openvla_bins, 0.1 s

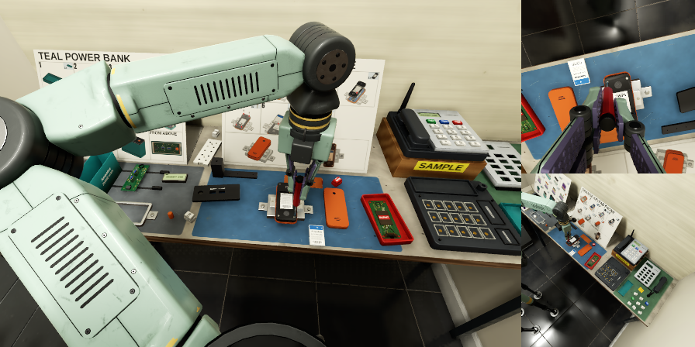R 75 22 502, 0 70 71, -95 -21 21, 13. Base. Head 4 45. Camera 1321, 0 -70 -71

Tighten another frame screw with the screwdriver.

128 128 128 128 97 97 0 128 128 128 128 128
